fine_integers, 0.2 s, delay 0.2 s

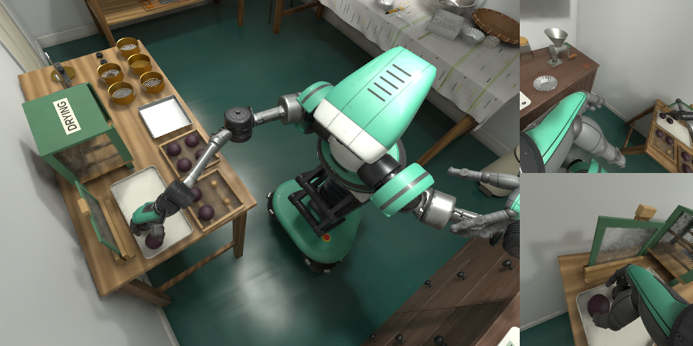R 809 -133 63, 22 23 -95, 70 -71 -1, 37, tips 15 11 124, 15 82 125, 7 44 74, -10 40 66, -21 39 60. L 244 286 432, 46 -63 -63, -65 -72 24, 96, tips 15 12 123, 21 -106 124, 4 -106 125, -13 -107 122, -28 -104 102. Base. Camera 726 228 891, -34 -38 -86, -82 57 8
80929,-13278,6315,-27586,-11312,-4415,3690,1490,1088,12446,1466,8180,12549,652,4376,7427,-964,4040,6603,-2108,3890,5957,24417,28628,43220,23374,-7597,9433,9600,1503,1197,12309,2111,-10564,12424,395,-10617,12530,-1256,-10692,12154,-2816,-10439,10221,0,0,0

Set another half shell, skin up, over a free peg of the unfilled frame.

80824,-13422,4562,-27621,-11288,-4479,3983,1490,888,12446,1466,8380,12549,653,4377,7437,-971,4027,6556,-2084,3883,5962,24394,28587,43235,23369,-7602,9432,9600,1502,1196,12309,2112,-10563,12425,394,-10616,12531,-1257,-10692,12153,-2816,-10438,10222,-3,-23,-4
